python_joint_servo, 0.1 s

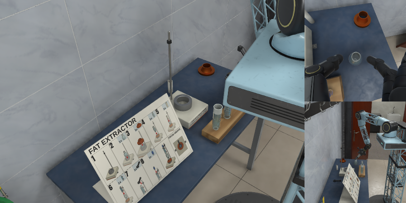R joints 54 78 -14 117 143 57 -87, 366 -469 133, 56 -25 -79, -40 -92 0, 63, tips 0 -45 176, 30 125 157, 0 42 178, -30 125 157. Torso joints 834. Camera -6 755 1033, 46 -61 -65, -83 -55 -7
arm.servo_j([0.946, 1.360, -0.240, 2.050, 2.493, 1.002, -1.520])
arm.gripper.move(0.063)
arm.move_thumb(0.000, -0.045, 0.176)
arm.move_index(0.030, 0.125, 0.157)
arm.move_middle(0.000, 0.042, 0.178)
arm.move_ring(-0.030, 0.125, 0.157)
torso.move(0.834)

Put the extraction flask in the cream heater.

arm.servo_j([0.943, 1.366, -0.239, 2.043, 2.497, 1.000, -1.519])
arm.gripper.move(0.062)
arm.move_thumb(0.000, -0.043, 0.176)
arm.move_middle(0.000, 0.040, 0.178)
